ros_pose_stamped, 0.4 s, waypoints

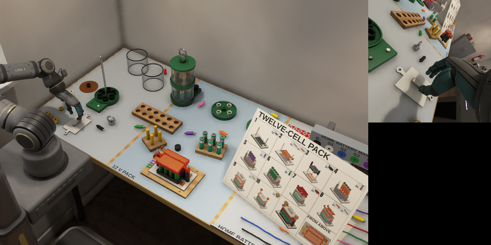R 329 143 875, 0 0 -100, -1 -100 0, 32, tips 13 17 104, 18 61 105, 4 62 105. Base. Camera -459 -913 2029, 60 40 -69, 56 -83 0
pose: {position: {x: 0.3285, y: 0.1433, z: 0.8755}, orientation: {x: 1.000, y: -0.005, z: -0.002, w: 0.002}}
gripper: {position: 0.0320}
thumb: {thumb_x: 0.0129, thumb_y: 0.0172, thumb_z: 0.1043}
index: {index_x: 0.0178, index_y: 0.0614, index_z: 0.1052}
middle: {middle_x: 0.0036, middle_y: 0.0621, middle_z: 0.1051}
base: {forward: 0.0000, left: 0.0000, turn_left: 0.000}

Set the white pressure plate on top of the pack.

pose: {position: {x: 0.3277, y: 0.1412, z: 0.8382}, orientation: {x: 1.000, y: 0.003, z: -0.001, w: 0.000}}
gripper: {position: 0.0321}
thumb: {thumb_x: 0.0128, thumb_y: 0.0172, thumb_z: 0.1042}
index: {index_x: 0.0177, index_y: 0.0618, index_z: 0.1051}
middle: {middle_x: 0.0036, middle_y: 0.0622, middle_z: 0.1051}
